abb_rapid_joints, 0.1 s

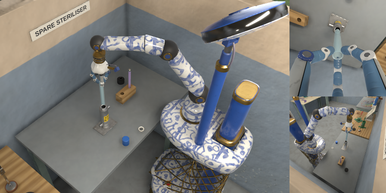R joints -36 29 -4 66 2 85 -48, 494 287 381, 1 0 -100, 17 99 0, 17, tips 0 -16 146, 14 8 146, -15 9 146. Torso joints 564. Base. Camera -307 1059 1462, 38 -56 -73, -80 -59 4
MoveAbsJ [-36.1,28.6,-4.2,66.2,1.9,84.9,-48.1], vmax, fine, tool0;
g_MoveTo 17.1;
Set_thumb [0.0,-16.1,146.0];
Set_index [14.1,8.0,146.2];
Set_middle [-15.1,8.6,146.0];
Set_torso [564.1];
Set_base [0.0,0.0,0.0];

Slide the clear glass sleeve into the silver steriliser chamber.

MoveAbsJ [-36.1,28.4,-4.1,67.6,1.9,83.6,-48.1], vmax, fine, tool0;
g_MoveTo 2.6;
Set_thumb [0.0,-3.6,140.0];
Set_index [-2.9,0.0,136.2];
Set_middle [1.9,0.7,137.1];
Set_base [0.3,0.0,0.0];
